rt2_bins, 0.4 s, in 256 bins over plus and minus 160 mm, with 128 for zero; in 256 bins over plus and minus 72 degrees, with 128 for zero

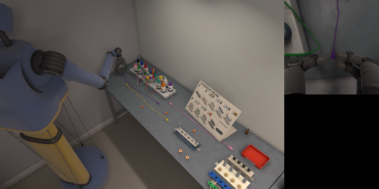R 873 -316 48, 0 0 -100, -65 76 0, 19, tips 0 -21 159, 15 20 160, -15 20 160. Base. Camera -763 -1083 1402, 67 24 -70, 23 -97 -10

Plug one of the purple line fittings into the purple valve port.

0 128 128 127 128 128 128 223 128 128 128 128 128 128 128 128 128 128 128 128
